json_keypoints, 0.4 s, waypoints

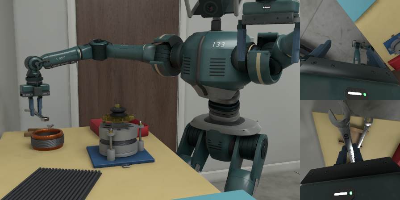R 445 -612 94, 1 0 -100, -96 27 -1, 20. L 455 352 356, 0 0 -100, 0 -100 0, 110. Base. Camera 1206 612 381, -77 -61 -17, -62 78 1
{"right": {"points": [444.5, -612.7, 214.5, 464.6, -617.7, 94.6, 426.3, -607.0, 94.3]}, "left": {"points": [454.9, 352.2, 476.2, 455.1, 287.1, 356.3, 454.9, 417.1, 356.2]}, "base": [0.0, 0.0, 0.000]}

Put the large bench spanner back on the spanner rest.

{"right": {"points": [442.6, -642.8, 169.1, 450.9, -649.3, 49.1, 436.3, -635.6, 49.1]}, "left": {"points": [454.9, 352.3, 476.2, 455.0, 287.2, 356.2, 454.9, 417.2, 356.1]}, "base": [-0.1, 0.0, 0.000]}
